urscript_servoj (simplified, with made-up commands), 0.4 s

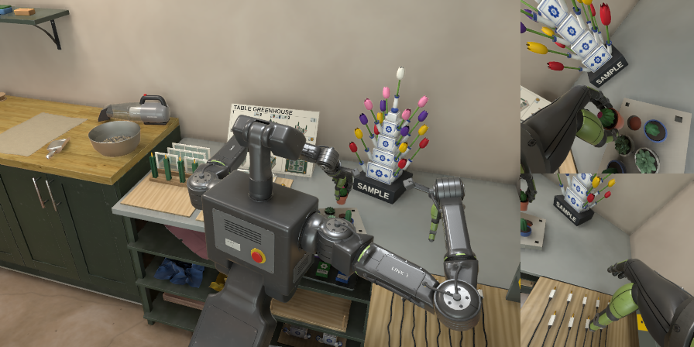R joints 92 104 -63 127 -88 79 -156, 333 -419 253, 0 0 -100, 100 0 0, 96, tips 15 -12 123, 21 106 124, 4 106 125, -13 107 122, -28 104 102. L joints 97 12 -99 94 60 -75 82, 519 -47 127, 0 0 -100, -99 12 0, 38, tips 15 -19 124, 24 -72 125, 6 -71 125, -10 -43 56, -22 -42 51. Torso joints 365. Base. Camera -782 -531 1065, 71 47 -53, 54 -84 -1
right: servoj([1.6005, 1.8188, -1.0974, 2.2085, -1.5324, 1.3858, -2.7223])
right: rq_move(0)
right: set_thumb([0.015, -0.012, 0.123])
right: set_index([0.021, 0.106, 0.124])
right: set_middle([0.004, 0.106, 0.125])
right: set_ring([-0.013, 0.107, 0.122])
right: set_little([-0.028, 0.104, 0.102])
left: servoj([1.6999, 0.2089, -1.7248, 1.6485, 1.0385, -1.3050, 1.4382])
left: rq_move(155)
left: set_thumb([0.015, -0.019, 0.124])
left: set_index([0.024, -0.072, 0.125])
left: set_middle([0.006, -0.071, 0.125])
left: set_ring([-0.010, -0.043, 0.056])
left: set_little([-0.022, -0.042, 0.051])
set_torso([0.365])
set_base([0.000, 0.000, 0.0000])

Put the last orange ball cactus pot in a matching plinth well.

right: servoj([1.6015, 1.8177, -1.0953, 2.2092, -1.5316, 1.3879, -2.7201])
left: servoj([1.6340, 0.1463, -1.7523, 1.6015, 0.9728, -1.2658, 1.4523])
left: rq_move(195)
left: set_thumb([0.017, -0.034, 0.121])
left: set_index([0.023, -0.064, 0.124])
left: set_middle([0.006, -0.065, 0.123])
left: set_ring([-0.010, -0.042, 0.056])
left: set_little([-0.021, -0.042, 0.051])
